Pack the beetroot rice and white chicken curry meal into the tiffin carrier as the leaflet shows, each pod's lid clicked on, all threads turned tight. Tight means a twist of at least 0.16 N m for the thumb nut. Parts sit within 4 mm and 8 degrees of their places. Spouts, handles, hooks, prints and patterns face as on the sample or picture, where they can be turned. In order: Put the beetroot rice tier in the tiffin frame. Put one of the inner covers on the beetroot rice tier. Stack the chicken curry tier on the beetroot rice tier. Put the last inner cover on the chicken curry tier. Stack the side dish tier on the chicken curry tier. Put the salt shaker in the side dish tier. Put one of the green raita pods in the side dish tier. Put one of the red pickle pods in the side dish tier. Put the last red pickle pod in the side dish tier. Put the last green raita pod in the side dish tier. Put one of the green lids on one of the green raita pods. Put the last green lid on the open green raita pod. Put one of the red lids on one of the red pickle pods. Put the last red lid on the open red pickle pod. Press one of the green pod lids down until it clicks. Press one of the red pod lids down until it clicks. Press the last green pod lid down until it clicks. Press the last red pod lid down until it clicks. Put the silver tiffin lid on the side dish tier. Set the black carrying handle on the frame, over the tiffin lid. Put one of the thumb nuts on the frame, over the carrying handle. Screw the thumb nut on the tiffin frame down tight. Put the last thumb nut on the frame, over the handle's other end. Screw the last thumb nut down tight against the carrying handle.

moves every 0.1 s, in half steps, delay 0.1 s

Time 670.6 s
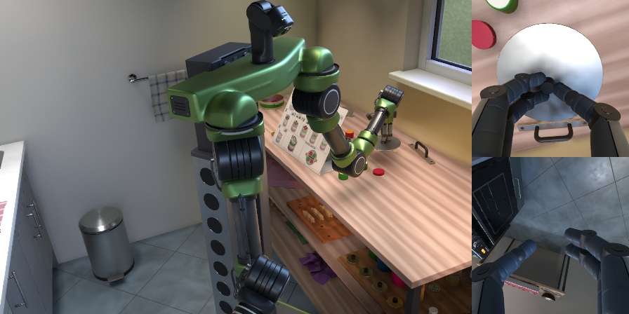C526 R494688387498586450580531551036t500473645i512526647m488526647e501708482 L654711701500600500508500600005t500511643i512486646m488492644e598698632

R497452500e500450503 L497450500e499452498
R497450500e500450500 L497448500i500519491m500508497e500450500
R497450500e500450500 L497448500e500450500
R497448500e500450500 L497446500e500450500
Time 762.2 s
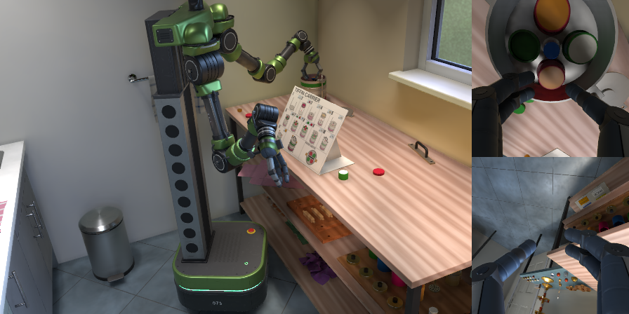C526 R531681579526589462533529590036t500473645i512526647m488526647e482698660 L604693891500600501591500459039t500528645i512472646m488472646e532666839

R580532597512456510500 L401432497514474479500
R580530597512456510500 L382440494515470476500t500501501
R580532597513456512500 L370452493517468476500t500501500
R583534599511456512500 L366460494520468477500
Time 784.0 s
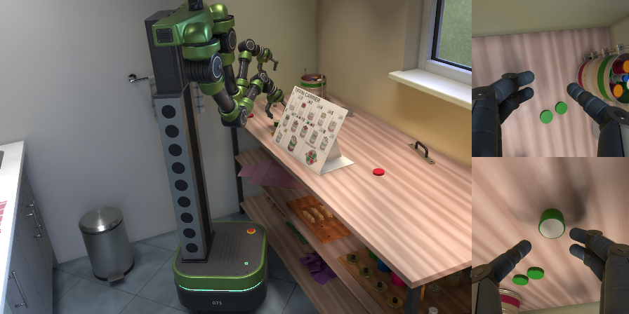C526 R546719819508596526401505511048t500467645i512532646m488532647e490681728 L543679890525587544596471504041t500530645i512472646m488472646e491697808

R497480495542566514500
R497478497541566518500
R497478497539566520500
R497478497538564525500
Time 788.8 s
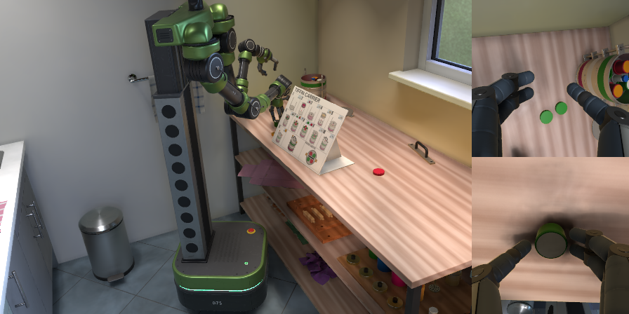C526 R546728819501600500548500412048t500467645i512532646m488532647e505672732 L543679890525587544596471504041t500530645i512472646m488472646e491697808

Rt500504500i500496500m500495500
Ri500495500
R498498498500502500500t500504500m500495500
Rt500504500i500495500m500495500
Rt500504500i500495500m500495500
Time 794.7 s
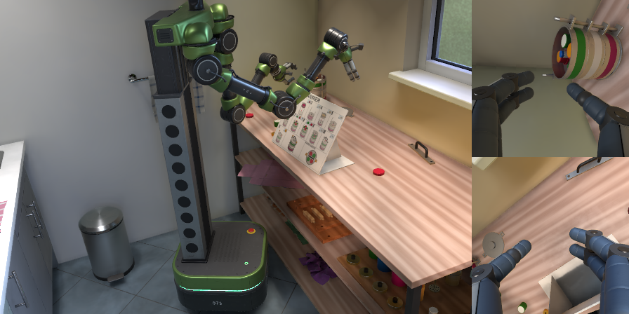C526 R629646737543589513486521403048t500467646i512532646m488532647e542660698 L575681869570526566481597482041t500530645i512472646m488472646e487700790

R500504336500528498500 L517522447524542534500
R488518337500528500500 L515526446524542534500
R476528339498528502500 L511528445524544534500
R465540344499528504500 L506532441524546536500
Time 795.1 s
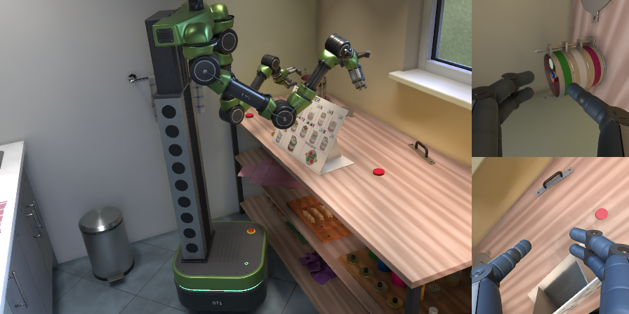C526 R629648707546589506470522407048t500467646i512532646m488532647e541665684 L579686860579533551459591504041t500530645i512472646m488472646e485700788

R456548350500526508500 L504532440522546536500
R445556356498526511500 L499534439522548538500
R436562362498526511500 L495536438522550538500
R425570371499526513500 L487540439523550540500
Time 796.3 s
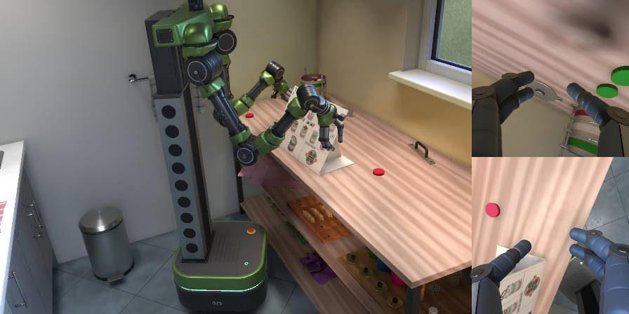C526 R588684645524597491428512432048t500467646i512532646m488532647e504692661 L570707828559581502451533581041t500530645i512472646m488472646e477700784

R361574462509526521500 L431532464518558555500
R355570474509526521500 L426526471518558555500
R355566484510526520500 L425520475516556556500
R368554495510522520500 L433514482513550550500
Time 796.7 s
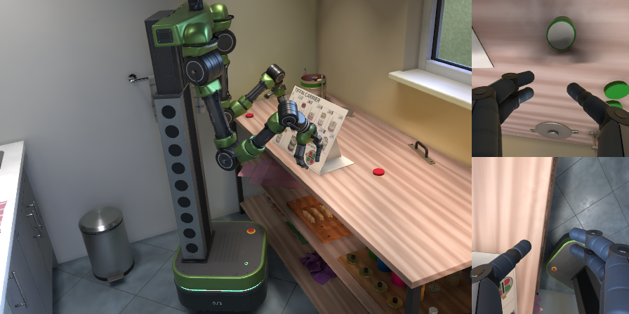C526 R560699637509599495416505446048t500467646i512532646m488532647e485698665 L555714821524597497481508598041t500530645i512472646m488472646e474700783

R394542502510518516500 L444508487511540541500
R435524504 L466504495507524525500
R470510504503506505500
hold
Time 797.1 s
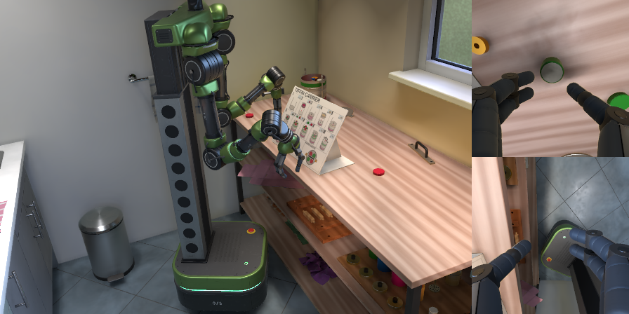C526 R542706637501600500411500455048t500467646i512532646m488532647e472700673 L546716819501600500502500600041t500530645i512472646m488472646e471700783

L498500500
R500498500
hold
hold
hold
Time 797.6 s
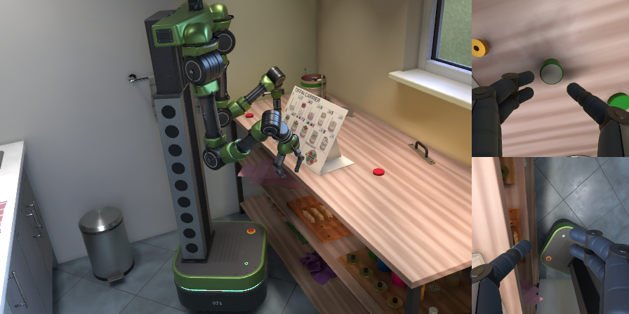C526 R542706637500600500410500456048t500467646i512532646m488532647e472700673 L546716819500600501502499600041t500530645i512472646m488472646e471700783

hold
L498516502498502500500t500503500i500496500m500496500
L499532506
L499552506t500503500
L501560506
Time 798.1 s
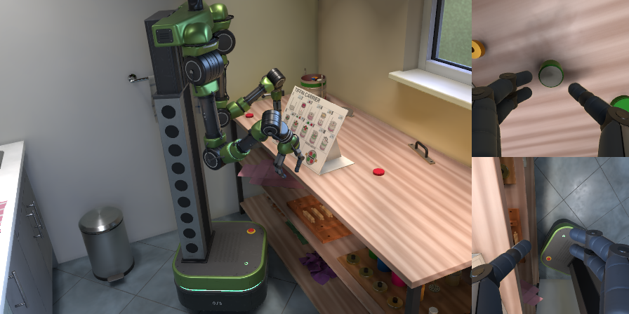C526 R542706637500600500410500456048t500467646i512532646m488532647e472700673 L546720819500600500503500600046t500532645i512469646m488469646e470699783

L501552504
L498534502
hold
L498504500
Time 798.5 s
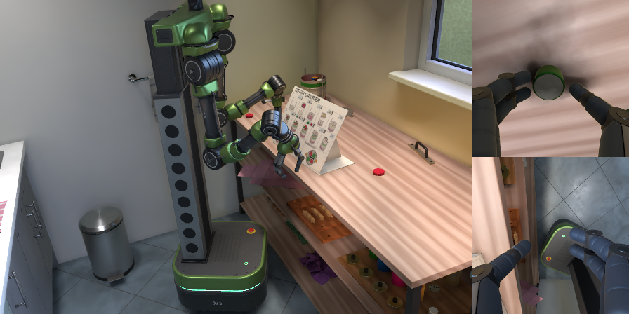C526 R542706637500600500410500456048t500467646i512532646m488532647e472700673 L546728820500600500503500600048t500533645i512468646m488468646e467699782

hold
hold
Lt500495500i500505500m500505500
hold
L498498500500502498500i500505500
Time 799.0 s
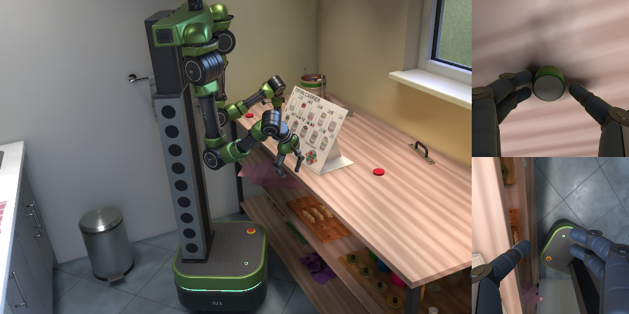C526 R542706637500600500410500456048t500467646i512532646m488532647e472700673 L546728820500600500503500600047t500532645i512469646m488469646e466699782

Lt500495500i500505500m500505500
Lt500495500i500505500m500505500
L498500500i500505500
Lt500499500i500501500m500500501
Lt500493498i500505499m500504499
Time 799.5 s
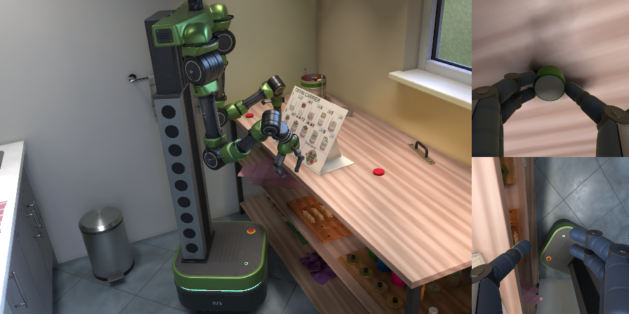C526 R542706637500600500410500456048t500467646i512532646m488532647e472700673 L546728820501600500504500600035t500527646i512474647m488475647e466699782

Lt500487496i500510497m500509497
L498498500t500483494i500513496m500513496
L498490500i500513496
L498480502500498500500i500514496
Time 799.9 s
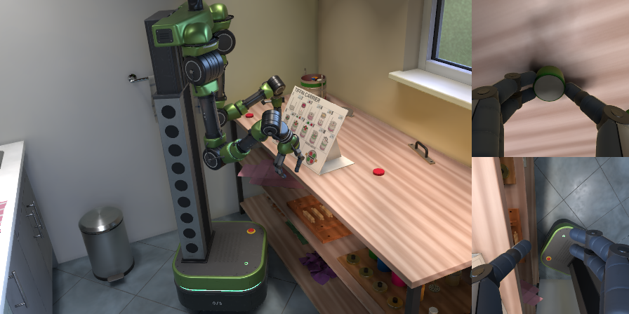C526 R542706637500600500410500456048t500467646i512532646m488532647e472700673 L546728820500600499504500600033t500525645i512475647m488476646e466699782

L504460509
L510444520500500500500
L525430540500504500500
L535424560500506500500
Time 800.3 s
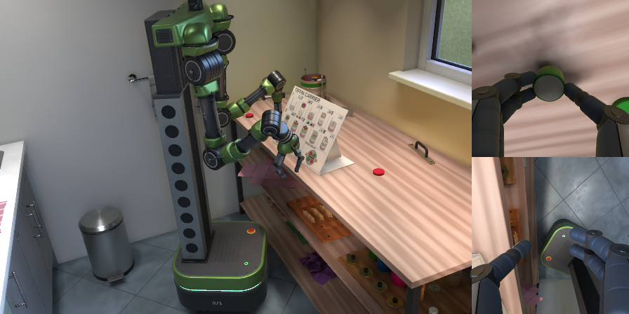C526 R542706637500600500410500456048t500467646i512532646m488532647e472700673 L548721822501600500504500600032t500525645i512475647m488476646e470699782

L548424580500508500500
L555426593500508500500
L558432600
L561436604500506500500
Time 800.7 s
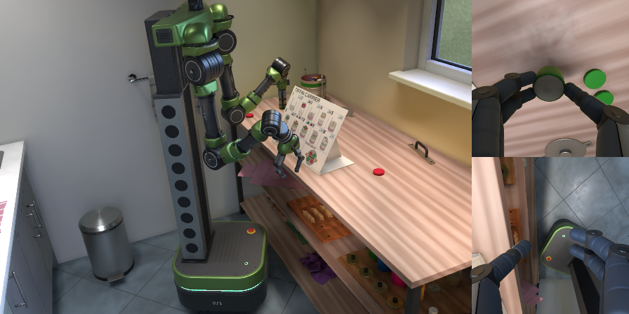C526 R542706637500600500410500456048t500467646i512532646m488532647e472700673 L557708836500600499508501600032t500525645i512475647m488476646e487700788

L563440605502508500500
L563442605502508500500
L564446607502508500500
L564450607502506500500
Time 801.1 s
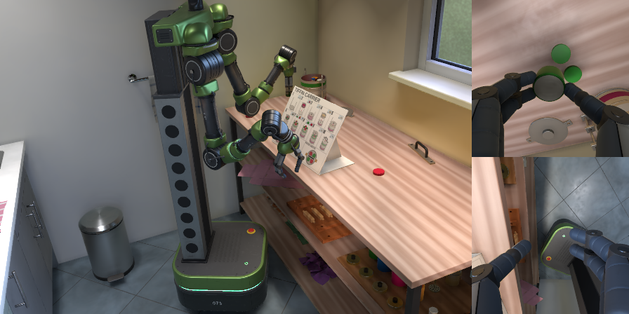C526 R542706637500600500410500456048t500467646i512532646m488532647e472700673 L568697855500600499512501599032t500525645i512475647m488476646e507696801

L566454609502508500500
L567458611502508498500
L567464611500508498500
L567470612502506498500
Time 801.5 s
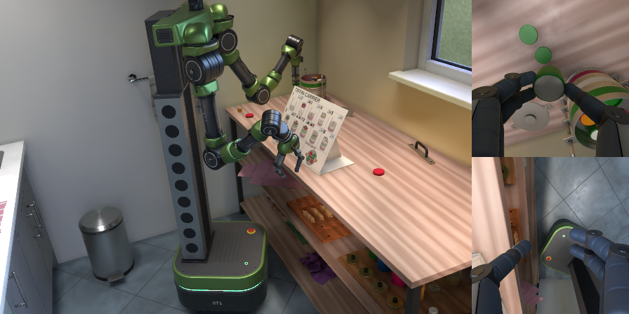C526 R542706637500600500410500456048t500467646i512532646m488532647e471700673 L581690875499600499517501599032t500525645i512475647m488476646e521687815

L567482612502506498500
L566496609502508498500
L559520596
L547538578502506498500
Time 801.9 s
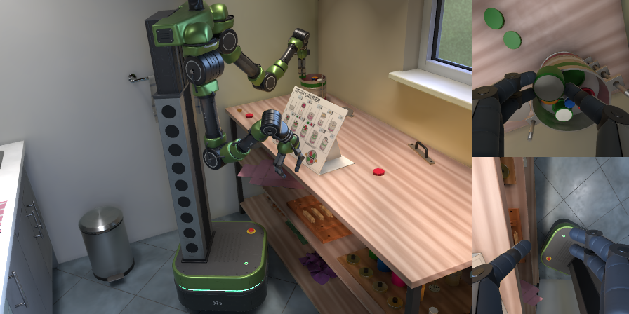C526 R542706637500600500410500456048t500467646i512532646m488532647e471700673 L591687893499600499521501598032t500525645i512475647m488476646e531674828

L531546549
L518540525502504498500
L506526507
hold
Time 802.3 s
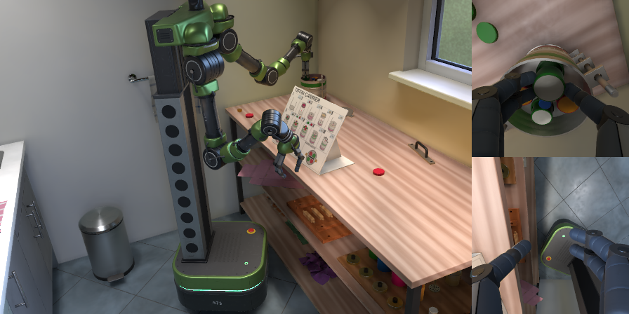C526 R542706637500600500410500456048t500467646i512532646m488532647e471700673 L598695905500600499524501597032t500525645i512475647m488476646e534668834

L498502498502500500500
hold
L500498498
L500500498
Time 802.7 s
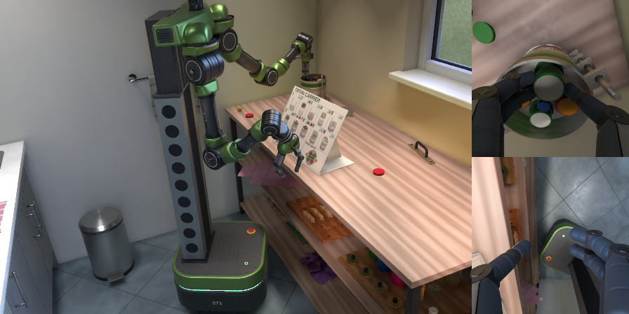C526 R542706637500600500410500456048t500467646i512532646m488532647e471700673 L599696905500600499524501597032t500525645i512475647m488476646e534669833

L500506498
L499514496498498500500
L497522497
L497524497498500502500
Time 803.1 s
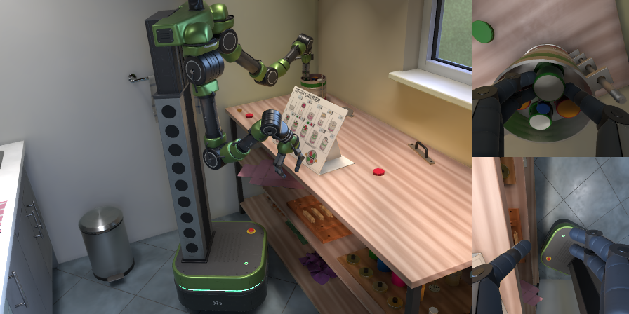C526 R542706637500600500410500456048t500467646i512532646m488532647e471700673 L599698904500600499524501597032t500525645i512475647m488476646e534669833

L498522498
L500516498
L498510498
L498502498t500486496m500513496
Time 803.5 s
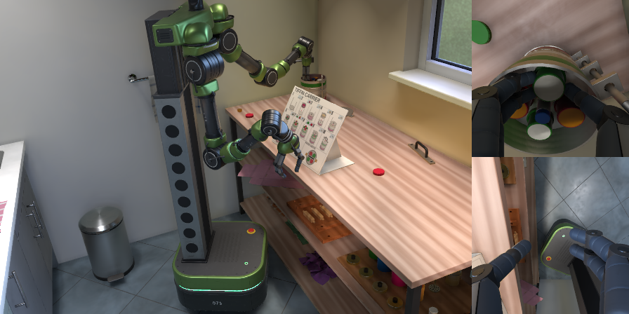C526 R542706637500600500410500456048t500467646i512532646m488532647e471700673 L599702904499600498524502597032t500525645i512475647m488476646e534669833

hold
hold
L498500498500498500500t500493498i500507498m500506498
Lt500499500i500500501m500500501
Lt500501500i500498500m500498500
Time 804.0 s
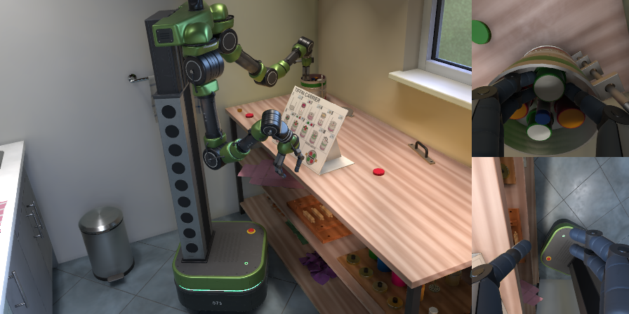C526 R542706637500600500410500456048t500467646i512532646m488532647e471700673 L599702904499600498523502597033t500525645i512475647m488475646e534669833

L498498498t500502500i500497500m500497500
L498490498t500502500
L498476498
L497454497
R498500498 L494440493t500501500m500499500
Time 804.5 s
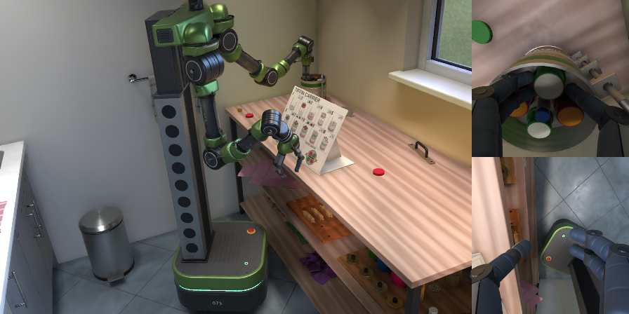C526 R542706637500600500410500456048t500467646i512532646m488532647e471700673 L599701905499600498523502597039t500528645i512472647m488472646e534669833

L484434481
L472438463500498500500t500502501
L450458437500494500500
L433478416500492500500
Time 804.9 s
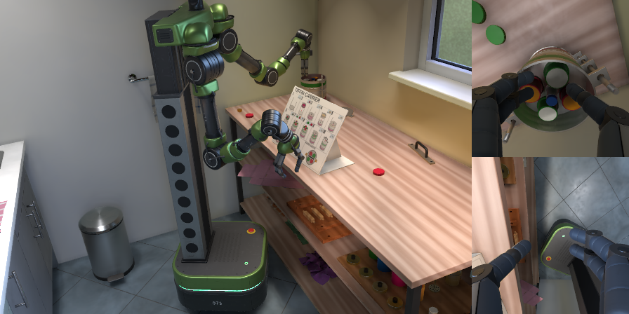C526 R542706637500600500410500456048t500467646i512532646m488532647e471700673 L596689900499600498522502597041t500529645i512471647m488472646e534669833

L421504400500492500500
L418520395500492500500
L418538395500492500500
L419550399500492500500
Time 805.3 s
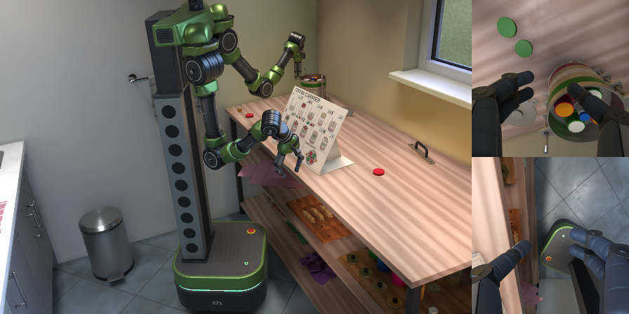C526 R542706637500600500410500456048t500467646i512532646m488532647e471700673 L582690883500600499517501598042t500530646i512471647m488472646e526681823

L422564404500492500500
L428576411500490500500
L439588423500490500500
L450596439500492500500
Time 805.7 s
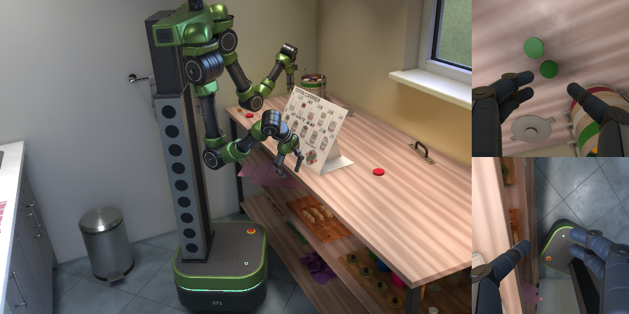C526 R542706637500600500410500456048t500467646i512532646m488532647e471700673 L569702867501600500512500599042t500530646i512471647m488472646e511693808

L466586458500494502500
L480566476500496500500
L490538490
hold
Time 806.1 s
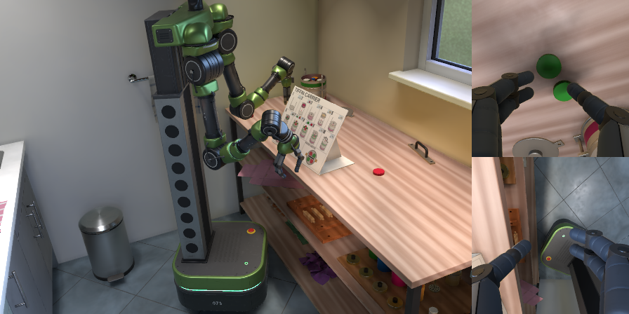C526 R542706637500600500410500456048t500467646i512532646m488532647e471700673 L564716859500600500508500600042t500530646i512471647m488472646e499698798

hold
hold
L498520498t500504500i500496500m500496500
L498542498t500507500i500493500m500493500
L498564498498500502500
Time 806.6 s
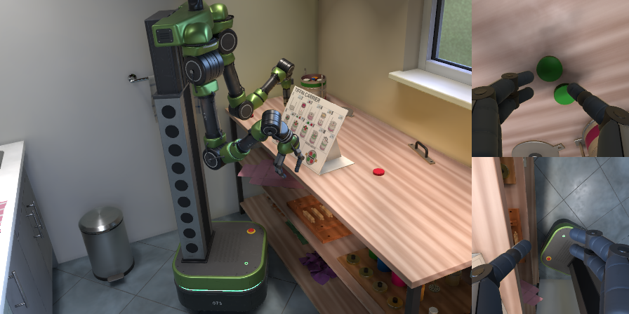C526 R542706637500600500410500456048t500467646i512532646m488532647e471700673 L564718859501600500508500600043t500531646i512471647m488471646e498698797

L498572500
L498560500
L498540500
L498518500
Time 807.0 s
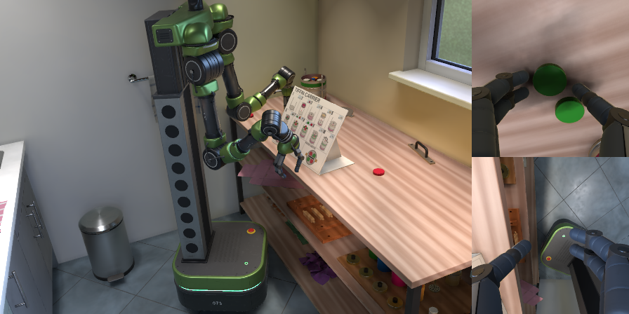C526 R542706637500600500410500456048t500467646i512532646m488532647e471700673 L563730859499600499508501600055t500537646i512465647m488465646e495699795

hold
hold
Lt500496500i500504500m500504500
Lt500495500i500505500m500505500
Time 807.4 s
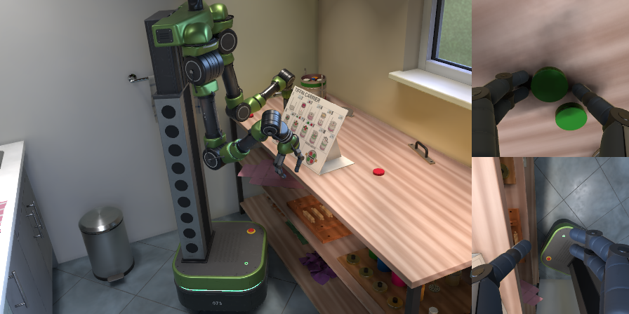C526 R542706637500600500410500456048t500467646i512532646m488532647e471700673 L563732859500600500508500600055t500537646i512465647m488465646e494699794

Lt500495500i500505500
Lt500495500i500505500m500505500
Lt500495500i500505500m500505500
Lt500494500i500505500m500505500
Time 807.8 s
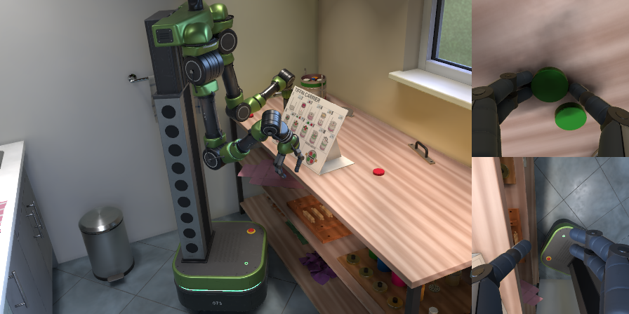C526 R542706637500600500410500456048t500467646i512532646m488532647e471700673 L563732860500600500508500600045t500532646i512470647m488471646e494699794

L498502498t500499500i500505500m500505500
Lt500497499i500502499m500501500
Lt500492498i500505499m500504499
L498500498t500487497i500507498m500507498
L498490498i500508498
L498476500t500488497i500509498m500508498
L500448502
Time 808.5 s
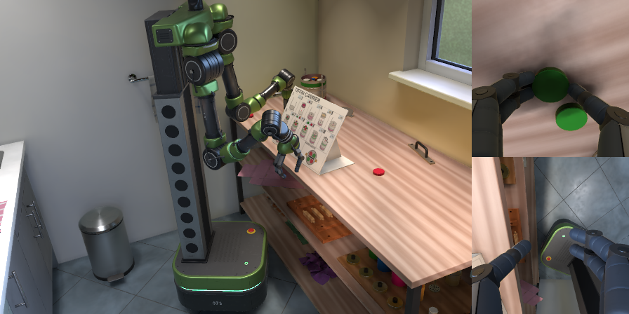C526 R542706637500600500410500456048t500467646i512532646m488532647e471700673 L563732859500600500508500600040t500530645i512473647m488473647e494699794

L503426505500502500500m500509498
L509402514500506500500
L518390525500510500500
L529384539500510500500
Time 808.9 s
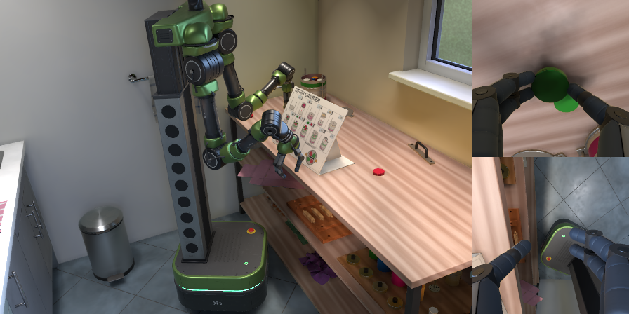C526 R542706637500600500410500456048t500467646i512532646m488532647e471700673 L564721860500600500509500600040t500530645i512473647m488473647e498698797

L540388551500510500500
L551400567500510500500
L560414579500512500500
L568428590500512500500
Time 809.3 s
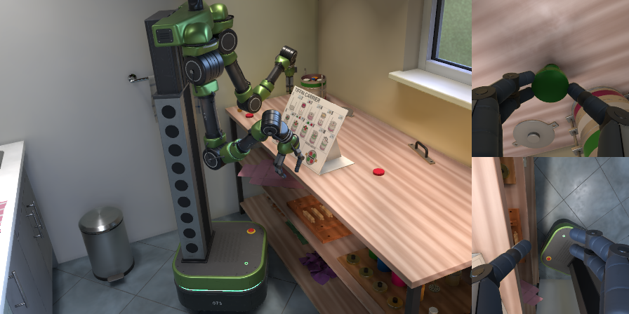C526 R542706637500600500410500456048t500467646i512532646m488532647e471700673 L571701869500600500516500599040t500530645i512473647m488473647e511693808

L574442597500510500500
L577460600500510498500
L579476602502510498500
L576498598502510498500
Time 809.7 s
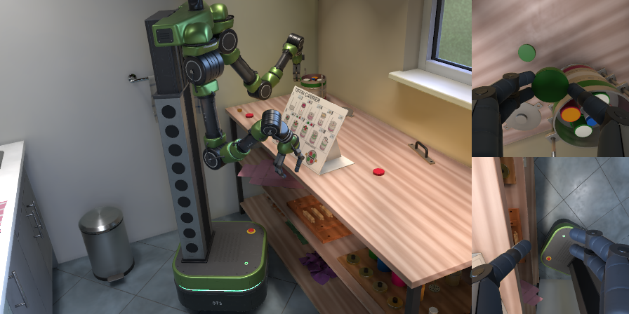C526 R542706637500600500410500456048t500467646i512532646m488532647e471700673 L584690886499600499522501597040t500530645i512473647m488473647e525681823

L568518590502510498500
L551532565502508498500
L531534538
L514524516
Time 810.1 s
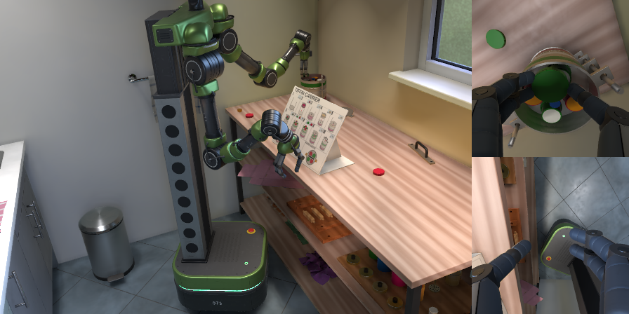C526 R542706637500600500410500456048t500467646i512532646m488532647e471700673 L597692902499600499529501596040t500530645i512473647m488473647e533670833

L503512503
hold
hold
hold
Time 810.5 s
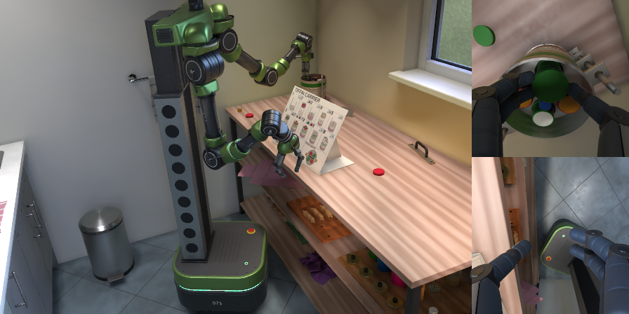C526 R542706637500600500410500456048t500467646i512532646m488532647e471700673 L599695904500600499529501596040t500530645i512473647m488473647e534669833

hold
hold
L497496497
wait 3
L498500498
L497504497498502500500
